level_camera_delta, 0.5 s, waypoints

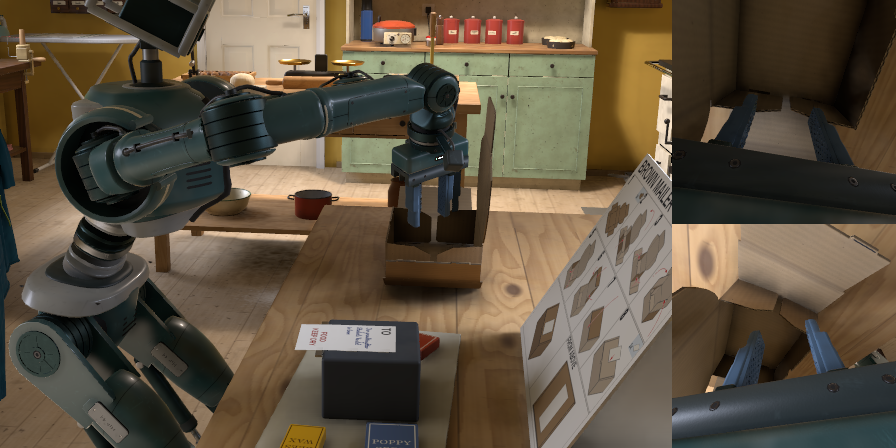R 147 366 1358, 4 96 27, -86 17 -48, 46. L 188 419 1614, 1 99 -13, -99 3 17, 56. Base. Camera 500, 0 27 96, 100 -1 0

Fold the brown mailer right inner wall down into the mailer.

R492510382493433478475 L500509500500500502501 B500500500
